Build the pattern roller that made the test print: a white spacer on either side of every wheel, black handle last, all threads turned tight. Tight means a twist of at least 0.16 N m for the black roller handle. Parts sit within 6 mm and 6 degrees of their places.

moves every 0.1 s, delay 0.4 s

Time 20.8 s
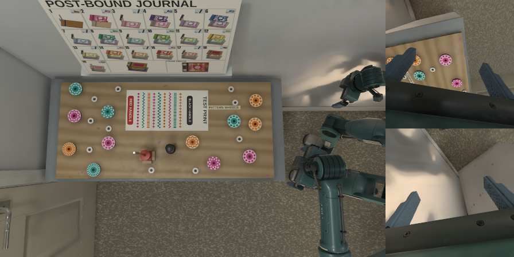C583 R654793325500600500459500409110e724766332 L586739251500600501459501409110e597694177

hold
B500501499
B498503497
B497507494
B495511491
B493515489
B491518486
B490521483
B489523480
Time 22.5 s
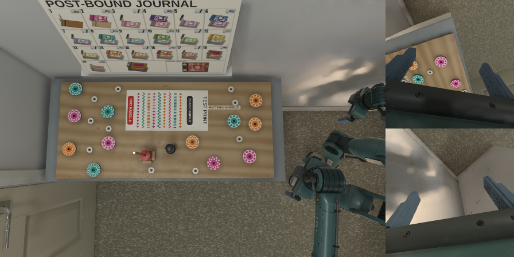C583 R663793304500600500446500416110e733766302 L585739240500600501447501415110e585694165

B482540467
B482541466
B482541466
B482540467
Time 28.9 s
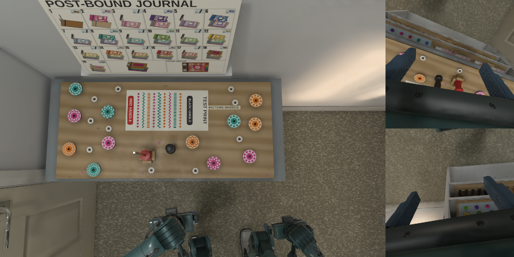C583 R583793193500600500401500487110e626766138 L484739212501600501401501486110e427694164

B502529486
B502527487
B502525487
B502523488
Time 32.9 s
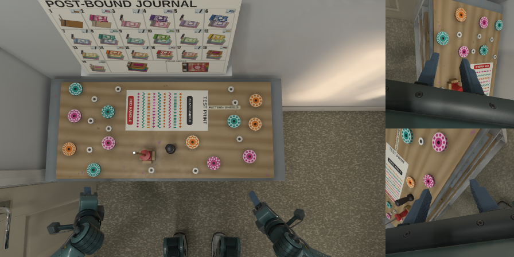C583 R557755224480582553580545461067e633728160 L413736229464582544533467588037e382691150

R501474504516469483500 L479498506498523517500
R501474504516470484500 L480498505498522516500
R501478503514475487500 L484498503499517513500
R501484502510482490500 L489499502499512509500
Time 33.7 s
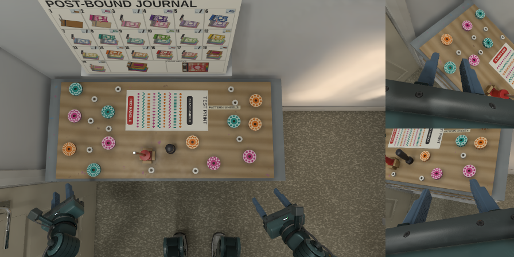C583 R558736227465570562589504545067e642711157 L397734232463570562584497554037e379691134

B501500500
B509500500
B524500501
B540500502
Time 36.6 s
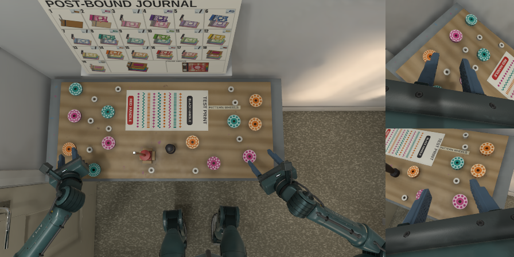C583 R556751258463569562586500551067e642726186 L395750262463569562586499551037e379706162

R500520500e500520500 L500520500e500520500
R500519500e500520500 L500519500e500520500
R500520500e500520500 L500519500e500520500
R500520500e500520500 L500520500e500520500
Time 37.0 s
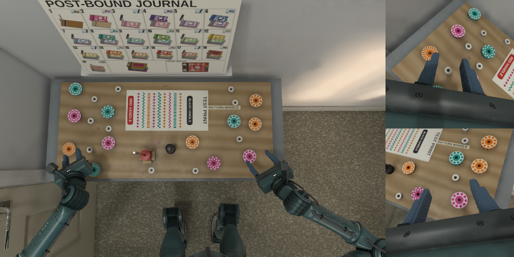C583 R556759258463569562586500551067e642735186 L395759262463569562586499551037e379715162

R500519500e500520500 L500519500e500520500
R500519500e500520500 L500519500e500520500
R500518500e500519501 L500518500e500520500
R500514500e500518502 L500514500e500519499
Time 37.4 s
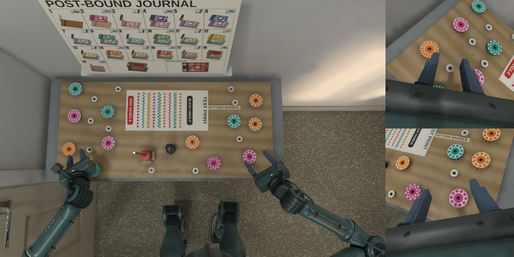C583 R556768258463569562586500551067e642743186 L395767262463569562586499551037e379723162

Le500512499
R500501500
hold
hold
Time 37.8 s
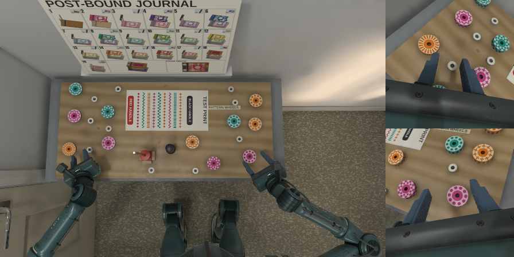C583 R557776258463569562586500551067e642751187 L395776262463569562586499551037e379732162

hold
R502506502 L503505505500506500500
R504513504500499500500 L506511511500512500500
R502524506 L505522514500513500500
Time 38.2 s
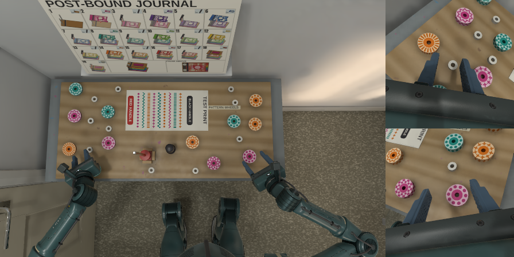C583 R557776258463569562586500551067e642752187 L395776262463569562586499551037e379733162

R499531507 L503531515500510500500
R497528506 L501529511500506500500
R498518504 L500521507
R499509502 L499511502
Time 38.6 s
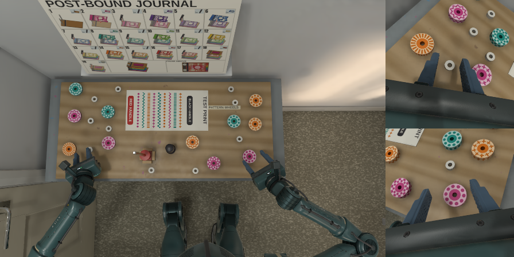C583 R557783260462569562585500552067e642753186 L397782266473569567592500538037e379733163

hold
hold
hold
L500504500
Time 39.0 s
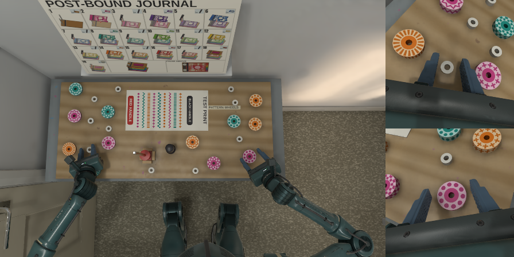C583 R556790261462569562585500552067e640757186 L397790269475569568594500535037e379734166

L500509500
L500511500
L500508500500500500463
L500504501
L499502502
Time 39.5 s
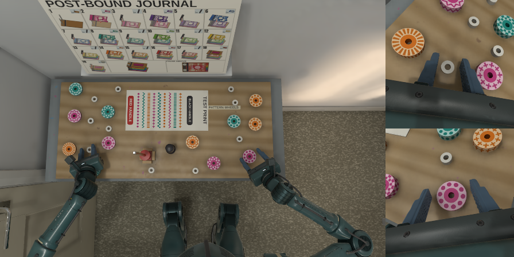C583 R556790261462569562585500552067e640757186 L396792269475569568594500535037e379735166

hold
hold
hold
L500500500
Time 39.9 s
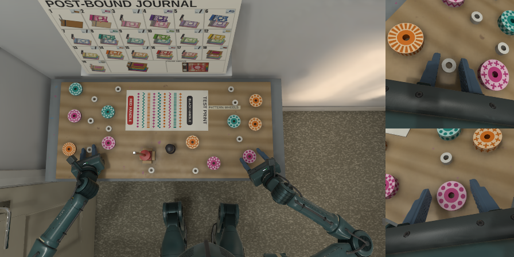C583 R556790261462569562585500552067e640757186 L396793269475569568594500535024e379735167

L500494500
L501484500
L505467498500502500500
L513454496500505500500
L525449492500510500500
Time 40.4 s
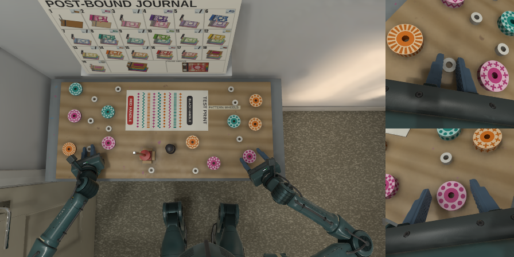C583 R556790261462569562585500552067e640757186 L396793269475569568594500535021e379735167

L535451489500514500500
L541452487500517500500
L543453487500518500500
L544453487500517500500
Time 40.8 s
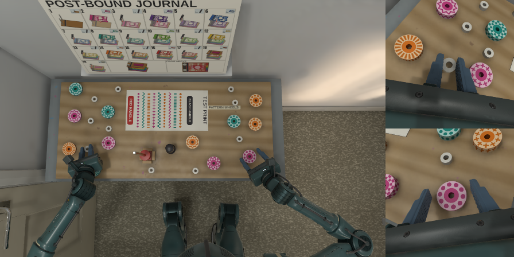C583 R556790261462569562585500552067e640757186 L402776268480569570596500528021e379733163

L544453487500517500500
L544453486500517500500
L543453486500518500500
L543454486500518500500
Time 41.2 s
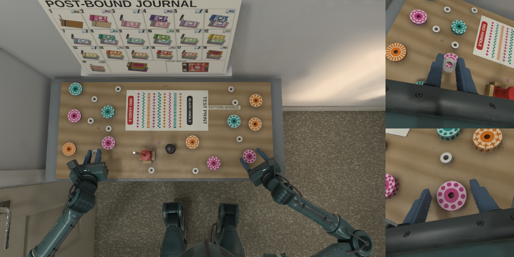C583 R556790261462569562585500552067e640757186 L417758263495569572600500507021e379731162

L543454487500517500500e507485531
L540457490500515500500e509482533
L534463495500512499500e510482530
L524475504499508499500
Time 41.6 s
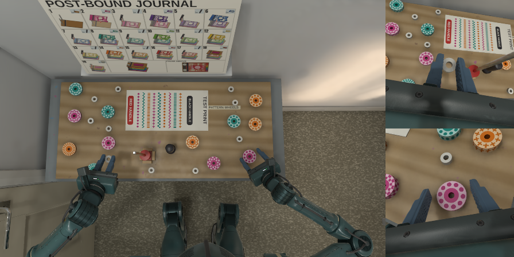C583 R556790261462569562586500552067e640757186 L436738257513569571598500481021e380729171

L514486510
L506495508500501500500
hold
hold
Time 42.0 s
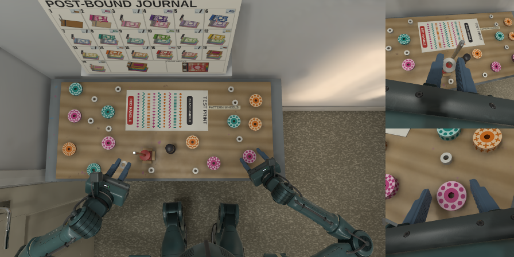C583 R556790261462569562586500552067e640757186 L452721254528569567592500462021e383722184

hold
R500505500 L504500509
R500510499 L507500517
R500512499499499500500 L507502517
